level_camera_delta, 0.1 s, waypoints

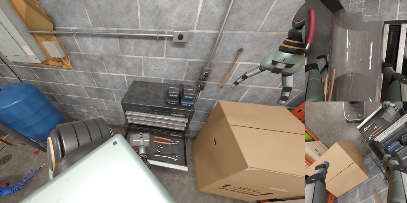R 404 242 318, 0 100 0, -69 0 72, 126, tips 0 -75 146, 12 74 147, -12 74 147. L -88 792 394, -14 31 94, -2 -95 31, 106, tips 0 60 146, 12 -62 147, -12 -63 148. Camera 1583, 0 68 73, 100 0 0

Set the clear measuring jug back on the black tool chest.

R500500500 L460411477512482477486t500481502i500520502m500512502
